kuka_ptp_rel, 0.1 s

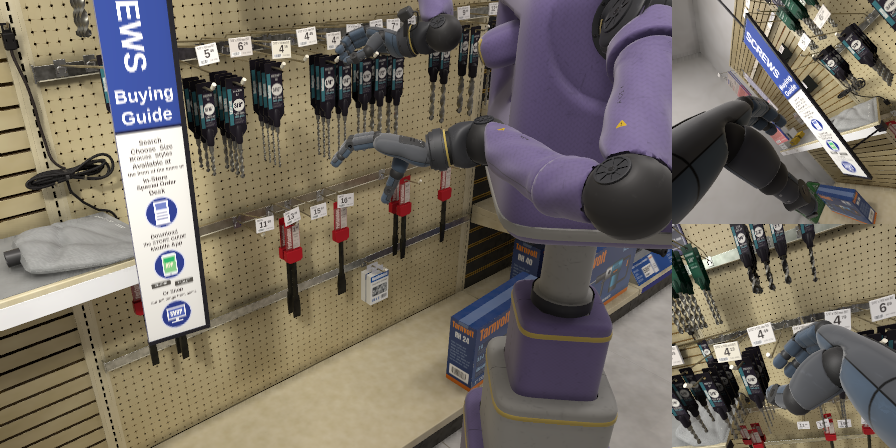R joints 112 15 -122 125 -145 107 12, 481 -97 1377, 83 27 -49, 43 -87 24, 21, tips 17 22 105, 26 58 106, 7 58 106. L joints 27 65 -62 141 -25 -69 86, 415 250 1250, 64 0 -77, -77 1 -64, 83, tips 17 11 104, 26 -92 107, 7 -92 107. Torso joints 630. Camera 336 1144 1613, 12 -89 -45, -99 -13 -2

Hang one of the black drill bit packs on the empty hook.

R: PTP_REL {A1 -2.53, A2 -1.61, A3 -1.17, A4 -2.57, A5 -2.97, A6 0.96, A7 3.74}
R: GRIP(20.4)
L: PTP_REL {A1 -0.06, A2 0.00, A3 -0.03, A4 -0.04, A5 -0.10, A6 0.03, A7 0.06}
